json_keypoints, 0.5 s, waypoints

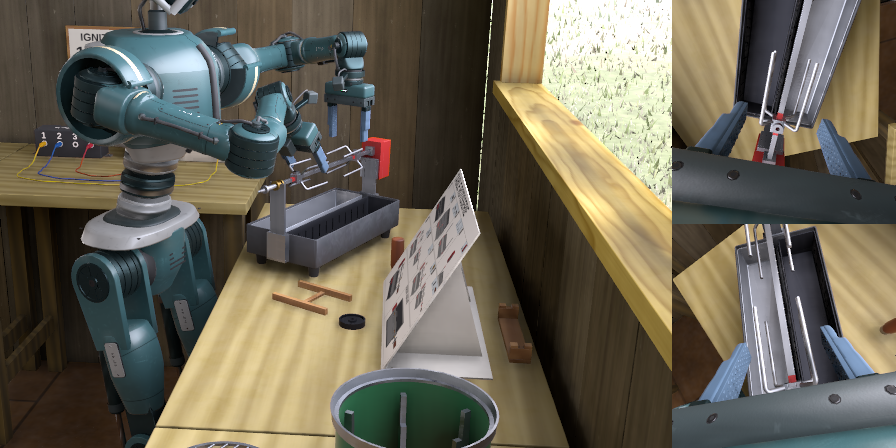R 274 199 226, 9 61 -79, 99 -14 1, 76. L 303 370 264, 0 0 -100, -99 17 0, 76. Base. Camera 1052 -1533 705, -36 88 -31, 92 38 2
{"right": {"points": [263.2, 125.8, 320.5, 226.8, 206.0, 225.8, 321.7, 192.5, 226.5]}, "left": {"points": [303.8, 370.0, 384.2, 256.2, 378.3, 264.3, 350.7, 362.2, 264.0]}, "base": [0.0, 0.0, 0.000]}

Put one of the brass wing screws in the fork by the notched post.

{"right": {"points": [262.9, 125.4, 429.2, 226.6, 205.3, 334.3, 321.5, 191.8, 335.0]}, "left": {"points": [303.6, 370.2, 383.9, 256.0, 378.4, 264.1, 350.5, 362.3, 263.8]}, "base": [-0.1, 0.0, 0.000]}
